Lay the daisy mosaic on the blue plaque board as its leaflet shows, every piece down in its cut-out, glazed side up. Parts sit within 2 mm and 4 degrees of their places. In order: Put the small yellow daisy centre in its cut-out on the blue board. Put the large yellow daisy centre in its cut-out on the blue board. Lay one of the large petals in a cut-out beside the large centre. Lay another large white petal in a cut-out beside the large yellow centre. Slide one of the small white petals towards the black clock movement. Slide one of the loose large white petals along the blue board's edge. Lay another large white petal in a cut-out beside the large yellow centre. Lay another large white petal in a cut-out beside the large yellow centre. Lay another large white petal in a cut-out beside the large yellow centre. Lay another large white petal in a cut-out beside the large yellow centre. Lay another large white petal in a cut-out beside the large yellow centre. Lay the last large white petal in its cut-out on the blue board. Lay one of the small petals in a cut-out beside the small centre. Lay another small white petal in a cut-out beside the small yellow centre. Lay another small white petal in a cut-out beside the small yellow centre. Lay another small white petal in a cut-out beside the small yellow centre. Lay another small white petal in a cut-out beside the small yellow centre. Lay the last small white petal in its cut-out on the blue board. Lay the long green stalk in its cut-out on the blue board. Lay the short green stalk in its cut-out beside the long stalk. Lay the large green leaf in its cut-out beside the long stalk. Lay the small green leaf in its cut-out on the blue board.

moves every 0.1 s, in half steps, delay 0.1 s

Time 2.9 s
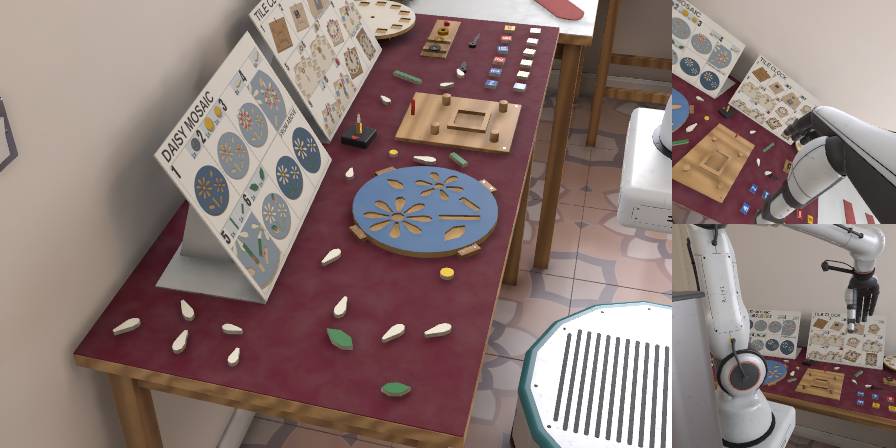C538 R581662672500600500405500531136t521485675i530648677m506649678r482650673l460647646e662582576

hold
R500502500
R500512500e500512500
R501524498e500526500
R501536498e500538500
R500542500e500542500
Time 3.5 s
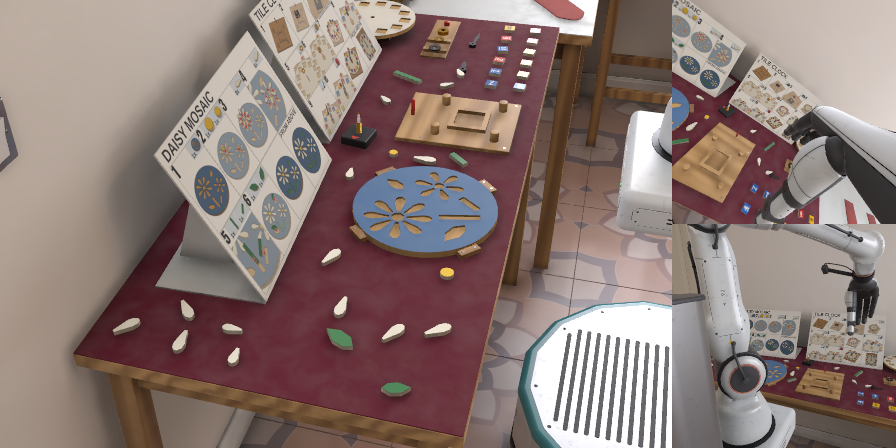C538 R581665672500600500405500531136t521485675i530648677m506649678r482650673l460647646e662585576

R500554500e499544502
R500552500e499542502
R500544500e500542500
R500538500e501542498
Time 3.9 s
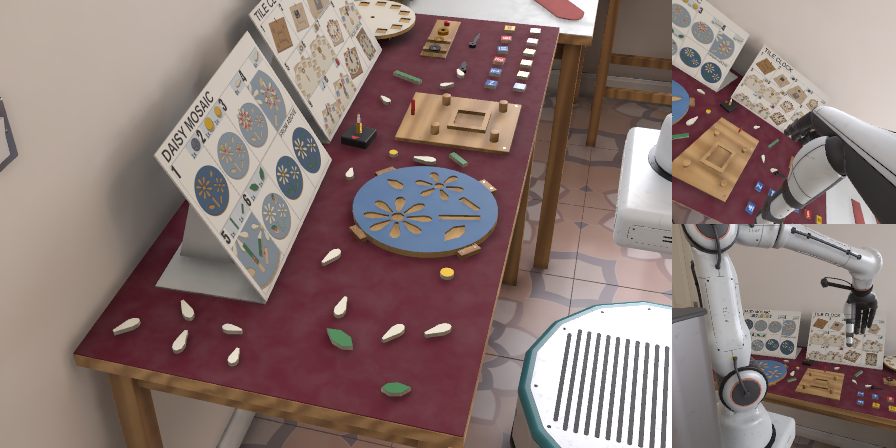C538 R581675672500600500405500531136t521485675i530648677m506649678r482650673l460647646e662594577

R501540498e501542498
R501542498e500542500
R502538501e500542500
R502538501e500542500
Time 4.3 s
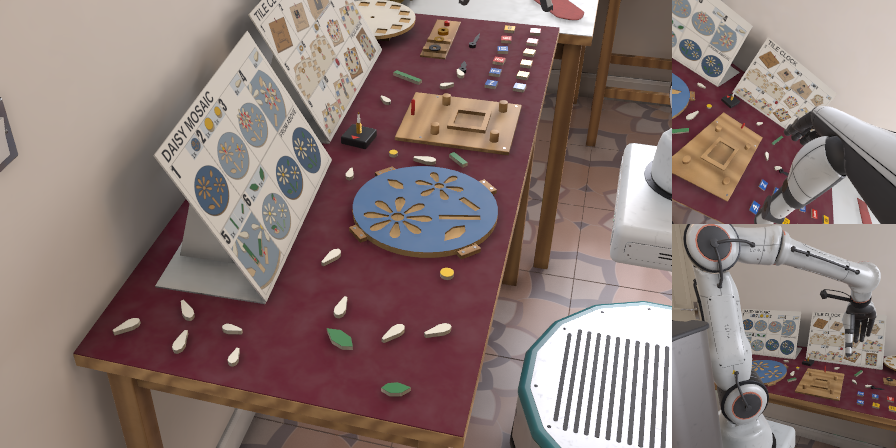C538 R581684671500600500405500531136t521485675i530648677m506649678r482650673l460647646e662603576

R500540500e500542500
R501542498e500542500
R501542498e500542500
R500540500e500542500
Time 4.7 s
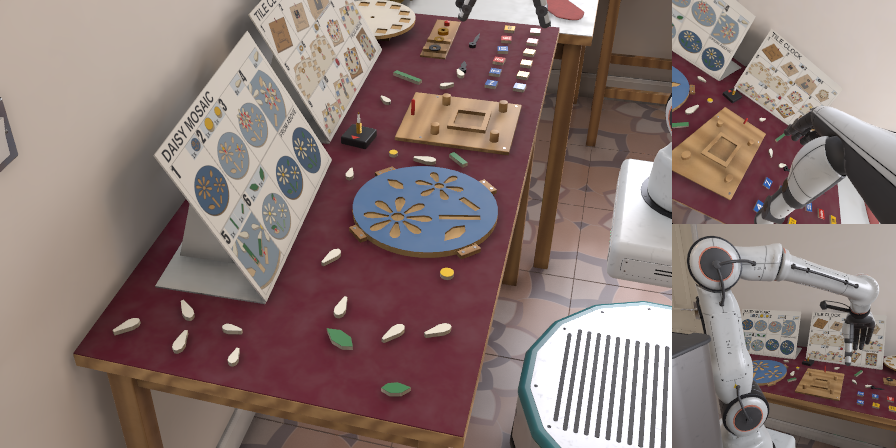C538 R581693672500600500405500531136t521485675i530648677m506649678r482650673l460647646e662612576

R500540500e500542500
R500540500e500542500
R500534500e501542498
R500522500e501536498
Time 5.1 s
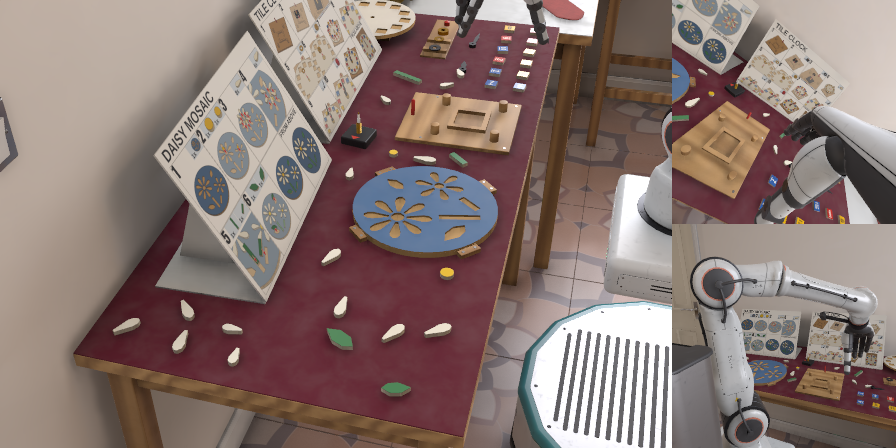C538 R581702672500600500405500531136t521485675i530648677m506649678r482650673l460647646e662621576

R501508498e501520498
hold
hold
R500502500
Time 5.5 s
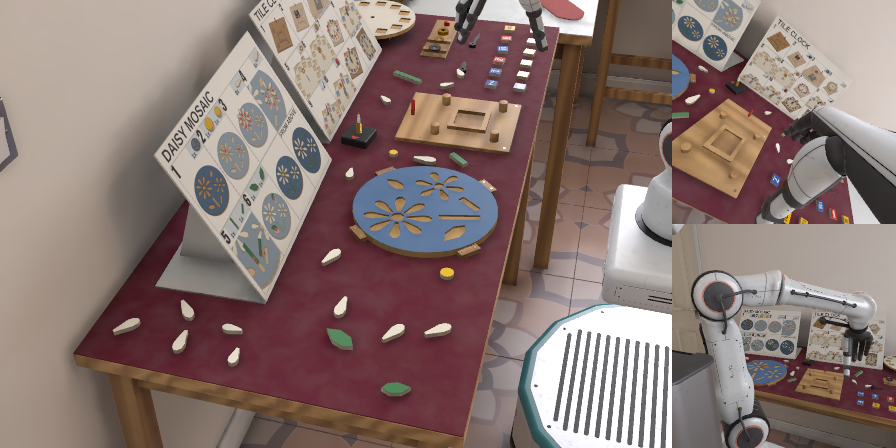C538 R581705672500600500405500531136t521485675i530648677m506649678r482650673l460647646e662626576

hold
hold
Ri499500500m500495500
Ri496500500m500466495r500478502l501493503
Ri494500500m501428470r501439488l503462509
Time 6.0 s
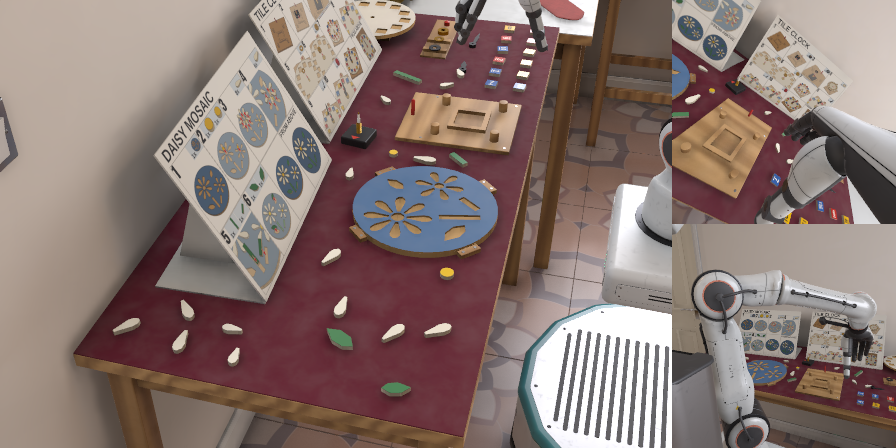C538 R581705672500600500405500531136t521485675i530648677m506648678r482650673l460647646e662626576

Ri493500499m502426443r503412448l509419487
Rm503453439r503433425l509417448
Rm502483463r502471437l506450435
Rm501496487r501497470l501491455
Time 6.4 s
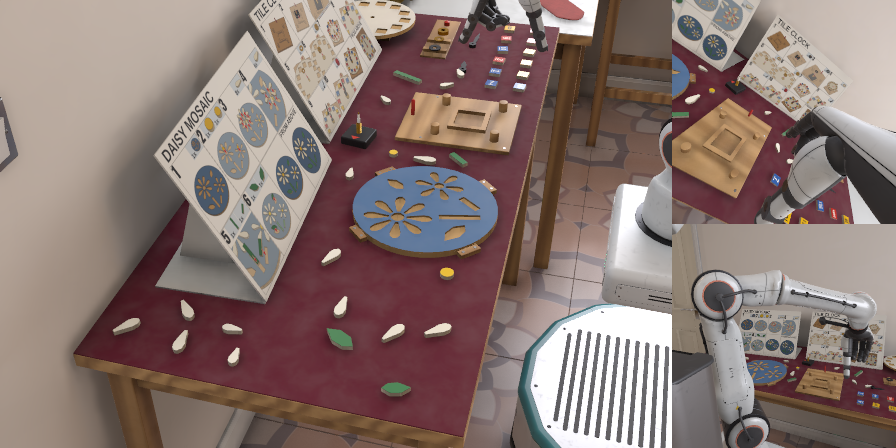C538 R581705672500600500405500531100t521484675i522644678m508567624r485560625l468566634e662626576

Rm500498492l500502482
Rt500501500i499500500m500499494r501500497l501502493
R494502494500496500500t500507501i500495500r500500499l501500496
R486506486500492500500t500512501i500490500
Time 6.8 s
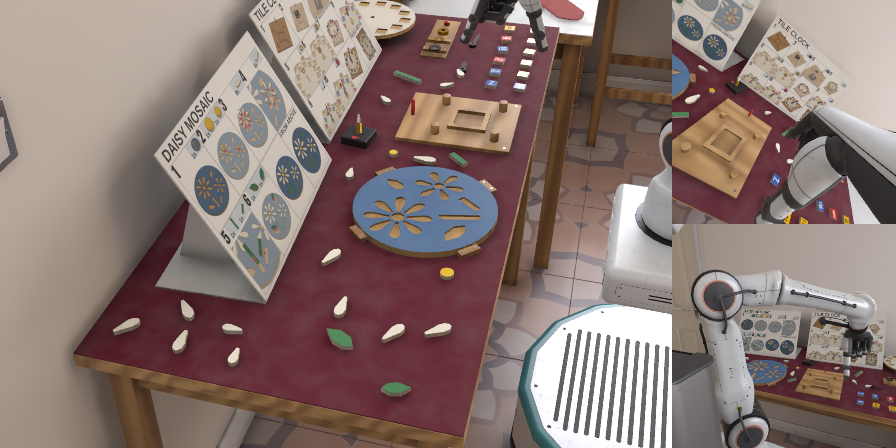C538 R581705672500600500405500531097t521485675i522643678m508562607r486557595l469555586e662626576

R472510474499486497500t500516501i500489500
R458514462499478497500t500513500i500490499
R446518452499470497500t500513500i500489500
R439522444499466497500t500513500i500488500
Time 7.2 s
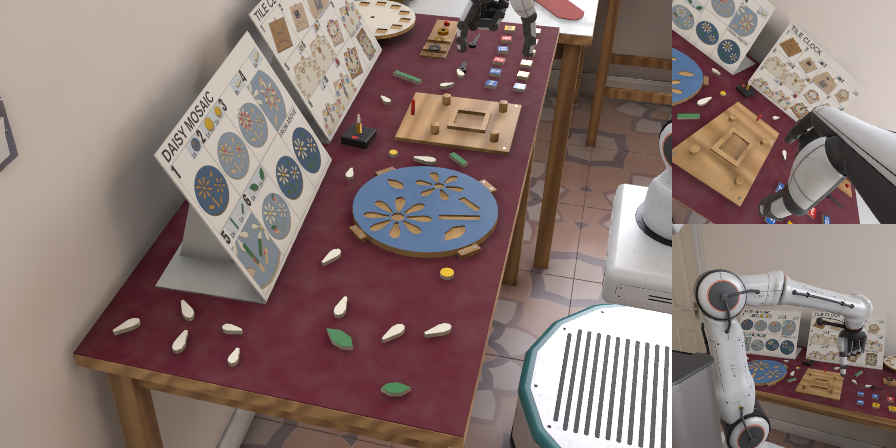C538 R576707666502600500402501520073t522501677i521630678m509562606r486557594l470556585e661626578

R435524442498466496500t500513500i500487500
R435524439498466496500t500511500i500488496
R435522439499464497500t500509496i500488488
R435524439498464499500t500509490i502488479
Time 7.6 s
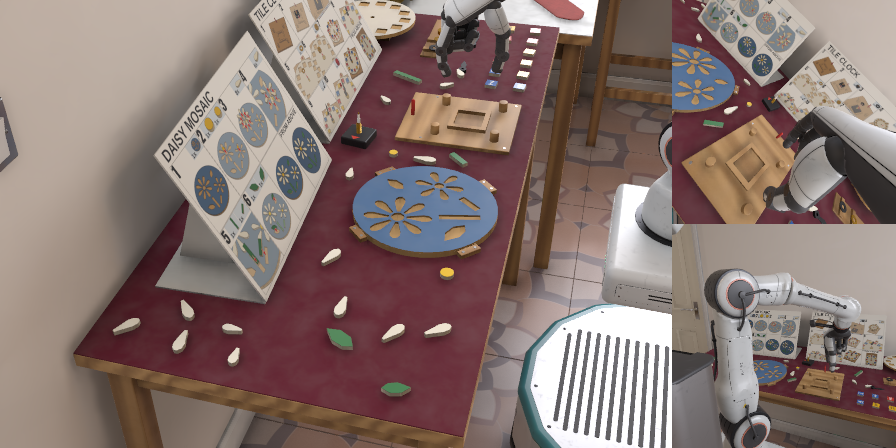C538 R562712654506600501400506495050t522516677i522614677m509562606r486557594l470556585e658625584

R434522441498466499500t501510483i502490483
R435524439500466500500i502490491
R435522439500466500500t500504490i501491498
R435522439499464497500t501507494i501495500
